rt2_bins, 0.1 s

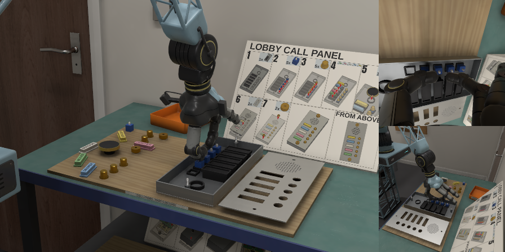R 651 -263 51, 28 -1 -96, 96 -1 28, 16, tips 0 -20 158, 30 124 157, 0 18 160, -30 125 157. Camera -432 -747 557, 84 41 -35, 44 -90 1

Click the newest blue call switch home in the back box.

0 129 132 134 128 128 123 219 128 128 128 128 128 128 128 128 128 128 128 128
